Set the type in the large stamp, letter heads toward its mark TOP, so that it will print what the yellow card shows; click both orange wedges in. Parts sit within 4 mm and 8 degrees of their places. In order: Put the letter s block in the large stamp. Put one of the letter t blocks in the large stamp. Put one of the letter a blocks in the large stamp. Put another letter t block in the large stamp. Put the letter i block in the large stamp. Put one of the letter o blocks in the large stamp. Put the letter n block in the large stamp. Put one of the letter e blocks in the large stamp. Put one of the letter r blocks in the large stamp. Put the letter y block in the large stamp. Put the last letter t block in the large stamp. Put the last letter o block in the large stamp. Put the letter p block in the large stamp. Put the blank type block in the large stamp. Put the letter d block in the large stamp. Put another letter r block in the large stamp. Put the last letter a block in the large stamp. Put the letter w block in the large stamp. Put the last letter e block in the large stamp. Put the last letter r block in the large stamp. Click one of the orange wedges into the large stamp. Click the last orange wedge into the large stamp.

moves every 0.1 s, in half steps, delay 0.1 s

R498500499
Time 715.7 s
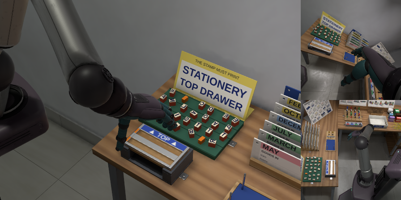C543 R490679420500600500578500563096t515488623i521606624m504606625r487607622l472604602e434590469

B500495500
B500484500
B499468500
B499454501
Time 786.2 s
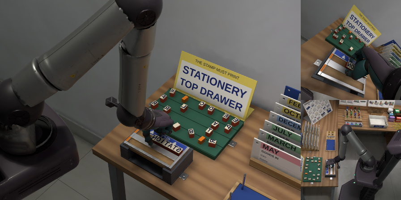C543 R497757489502600502561498579020t515522624i515571625m507544567r490543560l478540554e490619453

R498486499m500500505r500498504l501499504
R498478499r500499504l500500502
R499472497m500500502r500500502
R506472500500502500500r500500502
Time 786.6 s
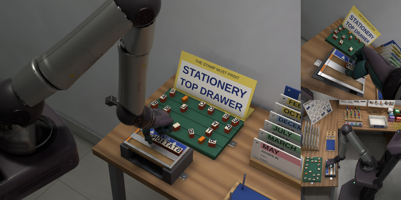C543 R496755490502600502561498579019t515523624i515570625m507544573r490540564l479539559e489618453

R517476505m500500501
R541482517500506500500
R572488531500510500500
R600494542500514500500
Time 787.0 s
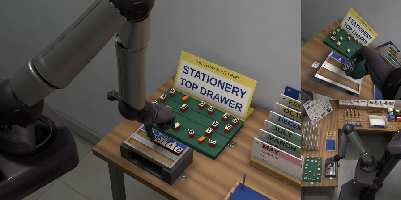C543 R499751490502600502562498578018t515523624i515570625m507544574r490540566l478539559e486614452

R620496551499516502500
R630498554499518502500
R634498553500520500500
R636498556500520500500
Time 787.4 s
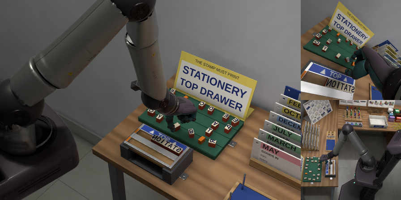C543 R517751498501600501569499573018t515523624i515570625m507544574r490540566l478539559e487615453

R636496556498520499500
R637502556498518499500
R636514556500518500500
R628532553500518500500
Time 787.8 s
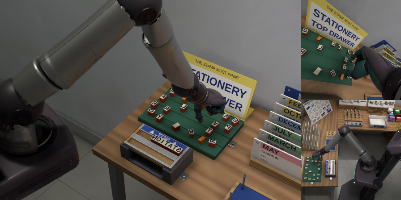C543 R540751507500600500576500565018t515523624i515570625m507544574r490540566l478539559e490622458

R615552547500516500500
R589554537501514498500
R557542524
R530526512
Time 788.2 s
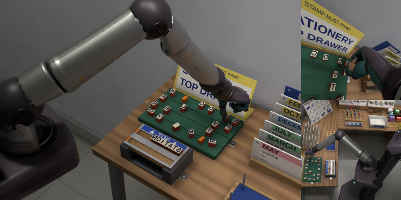C543 R560758516499600500582501557018t515523624i515570625m507544574r490540566l478539559e495636465

R511516504501502498500
R502512501
R498510499
hold
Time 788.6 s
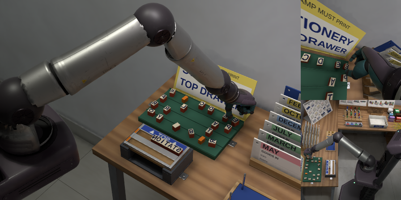C543 R564761517500600500583500556018t515523624i515570625m507544574r490540566l478539559e497641468

R499502497
hold
hold
Rt500503500i500497500
Rt500508498i500492498m500500498r500500498l501500499
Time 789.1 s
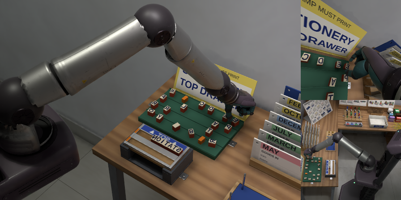C543 R564763517500600500583500555018t515524624i515570625m507544574r490540566l478539559e497642468

Rt500504499i500497499m499500500r500501500l501500500
R499500497t500499500i500502500r500500501
Rm500500501r500500501
Rt500497501
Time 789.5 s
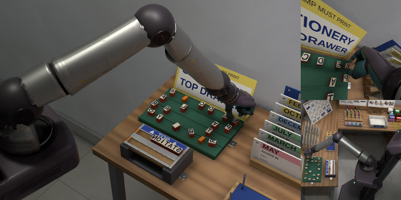C543 R564763517500600500583500555013t515527624i516567625m506544574r490540566l479539559e497642468

R499498497
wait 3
R499506497
R498512499
R498518499
R498518499
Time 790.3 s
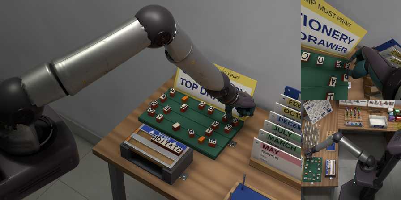C543 R564764517500600500583500555016t515525624i516568625m506544574r490540566l479539559e497643468

hold
hold
hold
R499500497
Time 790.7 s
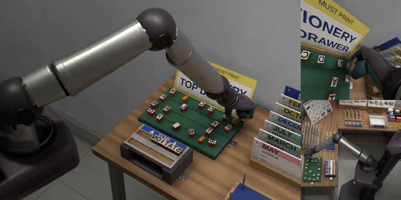C543 R564766517500600500583500555016t515525624i516568625m506544574r490540566l479539559e498645468

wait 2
R498500499t500505500i499497500
R498502499
Rt500505500i500497500
Rt500504500i500496500
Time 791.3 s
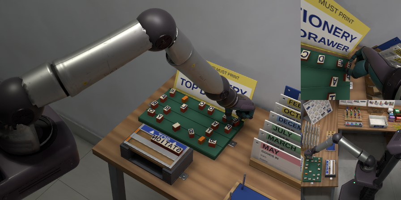C543 R564767517500600500583500555012t515529624i515567625m506544574r490540566l479539559e498645468

R501492498t500504500
R499482497t500501500i500499500
R499466497t500508498i501493498m500500499r500500498l500500499
R496452499t501514495i502486495m500500497r500500497l500500497
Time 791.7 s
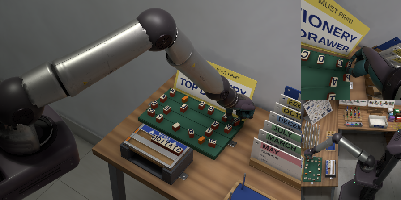C543 R564766517500600500583500555009t515531625i515565626m506544574r490540566l479539559e498644468

R485440495500498500500t501516494i502484495r500500497
R469434490500496500500t502517494i503484495m500500497r500500497l500500497
R438436478500492500500m500500497r500500497
R408442467500490500500t501516495m500500497r500500497l501501498
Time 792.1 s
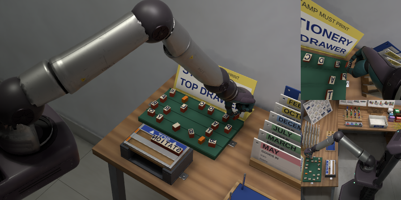C543 R562757516500600500583500556006t515532624i515564625m507544571r490540563l479540556e495637467

R379456457499486502500m500500497r500500497l501501498
R364470453499486502500
R357484448499484502500m500500497r500501497l500500498
R353492449500484500500
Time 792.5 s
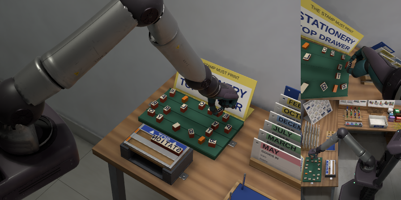C543 R545749510500600500579500561006t515533624i516564625m507544567r490540559l479541553e489622462

R351496448500484500500m500500497l500501498
R351498448499484502500
R353500449499484502500t502516495m500501498r499501499l500501499
R355500448499484502500
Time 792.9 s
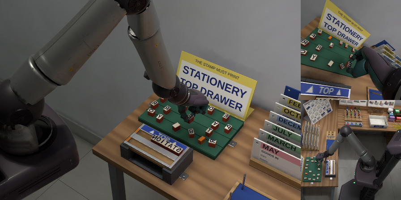C543 R521749502501600500573499568006t515533624i516564625m507544564r491541557l479541551e484614459

R368502452499484502500
R387502460499486502500r500502499
R419504472
R451506482
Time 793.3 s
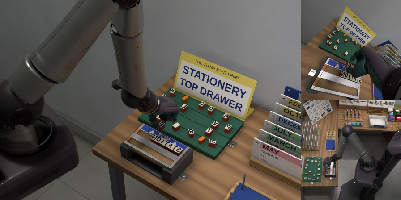C543 R499749495500600500567500574007t515533624i516564625m507545563r490542556l478542551e481610459

R478508491500498500500
R491508495
R497506497
R499504497
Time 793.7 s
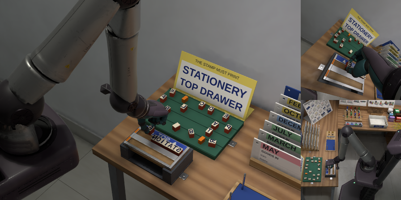C543 R493750493500600500565500576007t515533624i516564625m507545563r490543556l478542551e481611460

hold
hold
hold
R499504496503500499500
R498508493503502497500
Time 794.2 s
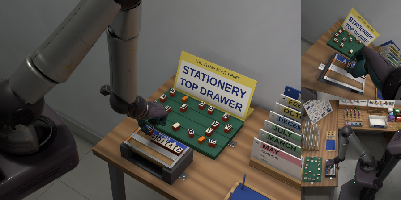C543 R493751493500600500565500576007t515533624i516564625m507545563r490543556l478542551e482612460

R498516493
R498522493
R501524496
R501522496
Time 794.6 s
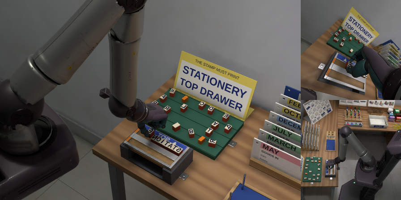C543 R492752492501600501566498575007t515533624i516564625m507545563r490543556l478542551e484615461

R503518497
R501514496
hold
R501502498
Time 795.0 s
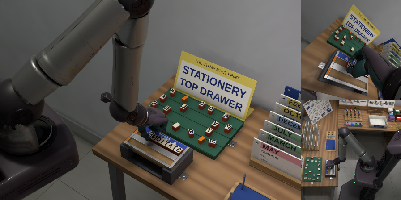C543 R493756492501600501566498575007t515533624i516564625m507545563r490543556l478542551e486618462

hold
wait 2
Rt501508498i500492498
Rt499500500i500499500
Rt500498500i500502500
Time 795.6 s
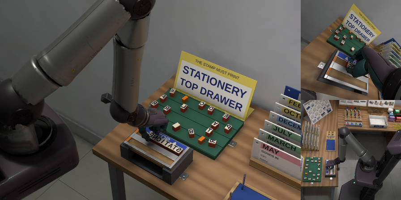C543 R493757492501600501566498575007t516532624i516564625m507545563r490543556l478542551e487619462

Rt500496500i501504500
Ri500504500
Rt500496500m500500501
Rt500496500i500501500m500499505r500499502l500499501
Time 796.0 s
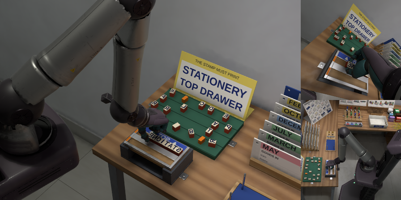C543 R493757491502600501566498575013t515529624i516568625m507545563r490543556l478542551e487619462

Rm500498507r500498506l501498505
R499494497t500498500i499500500m500498508r500498504l500498504
R499486497m500500506r500498506
R499478497t500499500r500499505l501498503
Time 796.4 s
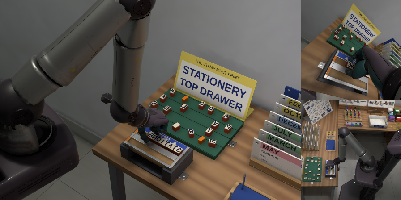C543 R493757491502600501566498575016t515525624i516569625m507543570r490541560l479540555e487619462

R499472497
R501470504m499500501
R505474516r500500501l500500501
R513480540
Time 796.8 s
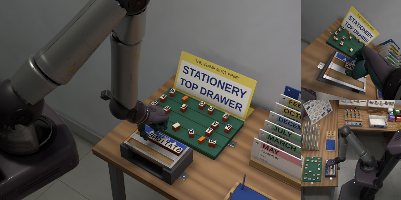C543 R493753491502600501566498575017t515524624i515569625m507544573r490540565l479538558e484615460

R522490568500502500500m500500501l500501501
R531494594
R535498614499504502500l500501501
R538506623
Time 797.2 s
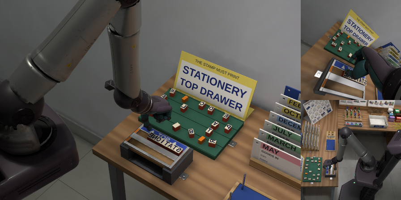C543 R497751501501600501566498575017t515524624i515569625m506543574r490540566l479539559e480613465

R539518628499504502500
R539534622
R534550610500504500500
R525552586
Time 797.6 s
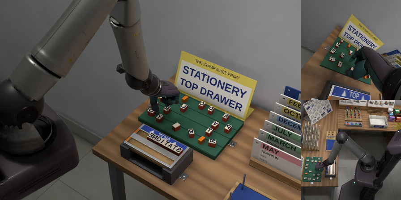C543 R503753521500600500568500574017t515524624i515569625m506543574r490540566l479539559e477617477

R517538554
R508522528
R504514508500500500500
R502512501
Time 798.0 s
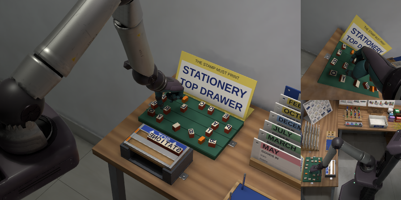C543 R507761533500600500569500573017t515524624i515569625m506543574r490540566l479539559e476625486

R501510498
R499506497
hold
R499500497
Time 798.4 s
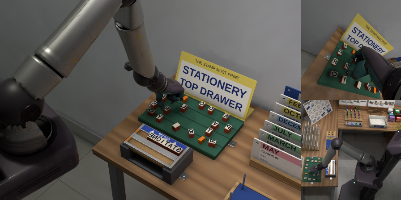C543 R507762533500600500569500573017t515524624i515569625m506543574r490540566l479539559e477627487

hold
hold
R501506498
R499514497
R499520497
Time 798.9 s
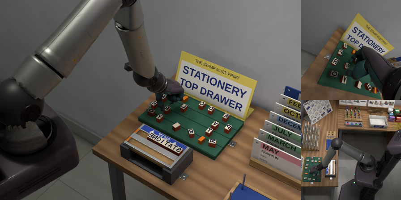C543 R507763533500600500569500573017t515524624i515569625m506543574r490540566l479539559e477627487

R499520497
hold
hold
hold
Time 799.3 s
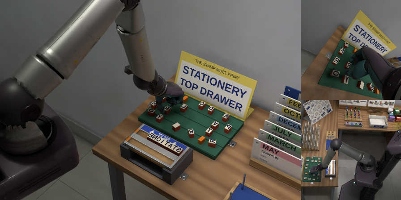C543 R507766533500600500569500573017t515524624i515569625m506543574r490540566l479539559e478630488

hold
R499502497t500504500i500495500
hold
R501502498t500504500i500495500
Rt500503500i501495500
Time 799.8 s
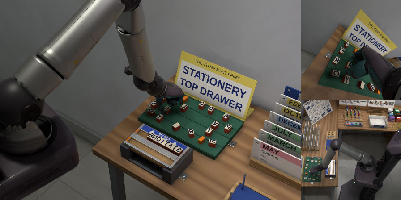C543 R507767533500600500569500573012t515527624i515566625m506543574r490540566l479539559e478631488

R501494498t500503500i501495500
R499484497t500501500i500497500
R499468497t500505499i500494498m500500499
R497452497t501512497i502488496m500500497r500500497l500500498
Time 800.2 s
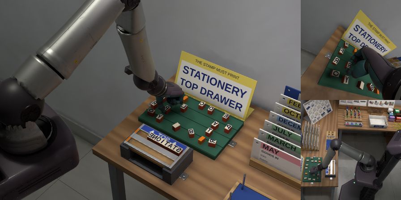C543 R507766533500600500569500573010t515528624i516563626m506543574r490540566l479539559e478630488

R495438488t501517495i502484494l501500497
R489434474500498500500m500500497r500500497
R477436447500496500500t501518495i502484495m500500497r500500497l501501497
R466442422500494500500m500500497r500500497
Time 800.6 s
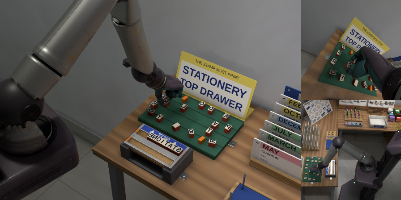C543 R506756531500600500568500573008t515530624i515561625m506544571r490540562l479539556e475622485

R456456400500492500500t502517495m500500497r500500497l500500498
R452470388500490500500m500500497r500500497l500500498
R448484381500490500500
R448492381500490500500m500500497r500501498l500501498
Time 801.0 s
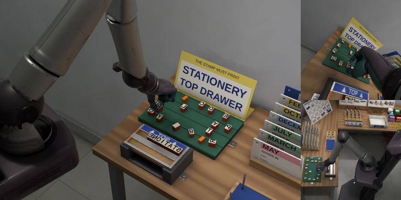C543 R499749515501600500565500576007t515530624i515562626m506544567r490540559l479540553e475613474

R451498390499490502500
R458502407499492502500m500500497
R469504433m500501498r499501499l500501499
R481506460
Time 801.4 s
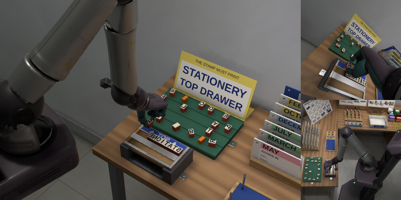C543 R492749500500600500561500579008t515530624i515562626m506544564r491541557l479541552e479610463

R491506481500498500500
R496508492r500502499
hold
R499504497
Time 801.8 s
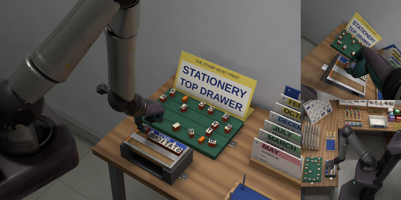C543 R490750495500600500560500580008t515530624i515562626m506545563r490542556l478541551e481611460

hold
hold
hold
R501504498502502501500
R501508498504502501500e516514488
